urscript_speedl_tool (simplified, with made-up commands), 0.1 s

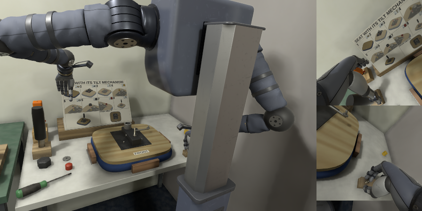R 209 543 938, 0 100 0, -13 0 99, 16, tips 15 31 125, 24 63 126, 7 62 125, -10 40 66, -22 39 60. L -421 296 940, 0 100 0, 47 0 -88, 96, tips 15 12 123, 21 -106 124, 4 -106 125, -13 -107 122, -28 -104 102. Base. Camera 589, 3 31 95, 100 -8 0

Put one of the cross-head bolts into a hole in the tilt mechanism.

right: speedl(in_tool([0.000, 0.000, 0.000, 0.00, 0.00, 0.00]), a=5)
right: rq_move(235)
right: set_thumb([-0.001, 0.030, 0.000])
right: set_index([0.000, -0.030, 0.000])
right: set_middle([0.000, -0.025, 0.000])
right: set_ring([0.000, 0.000, 0.000])
right: set_little([0.000, 0.000, 0.000])
left: speedl(in_tool([0.000, 0.000, 0.000, 0.00, 0.00, 0.00]), a=5)
left: rq_move(0)
left: set_thumb([0.000, 0.000, 0.000])
left: set_index([0.000, 0.000, 0.000])
left: set_middle([0.000, 0.000, 0.000])
left: set_ring([0.000, 0.000, 0.000])
left: set_little([0.000, 0.000, 0.000])
set_base([0.000, 0.000, 0.00])
